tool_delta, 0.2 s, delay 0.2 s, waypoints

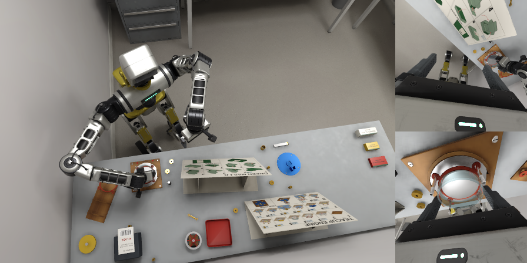R -274 1279 245, -6 94 35, -99 0 -15, 99. L 5 966 347, 0 100 0, -78 0 -63, 110. Base. Camera 1329, 1 93 36, 100 -2 0

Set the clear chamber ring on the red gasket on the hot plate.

R502500505501500500494 L500501500 B500500500
